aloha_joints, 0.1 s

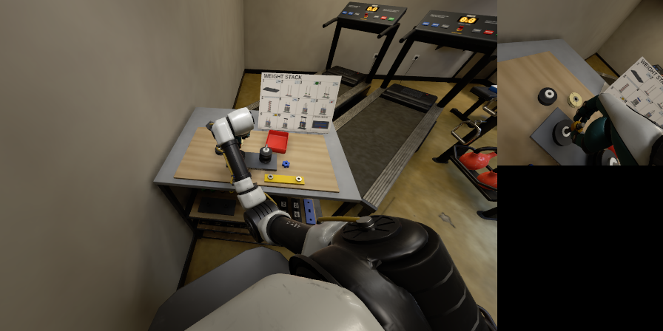R joints 32 -2 95 -17 -91 19, 564 -259 1002, 0 0 -100, 91 -41 0, 16, tips 16 32 124, 24 62 125, 6 64 125, -10 43 56, -22 42 51. Torso joints 408. Base. Head -28 49. Camera 64 -40 1506, 57 -31 -76, -47 -88 0
[0.550, -0.041, 1.659, -0.291, -1.596, 0.333, 0.16, 0.016, 0.032, 0.124, 0.024, 0.062, 0.125, 0.006, 0.064, 0.125, -0.010, 0.043, 0.056, -0.022, 0.042, 0.051, 0.408, 0.000, 0.000, 0.000, -0.494, 0.861]

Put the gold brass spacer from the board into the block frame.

[0.504, -0.040, 1.621, -0.291, -1.515, 0.356, 0.01, 0.017, 0.042, 0.121, 0.023, 0.057, 0.124, 0.006, 0.059, 0.123, -0.010, 0.042, 0.056, -0.022, 0.041, 0.051, 0.408, 0.000, 0.000, 0.000, -0.493, 0.861]
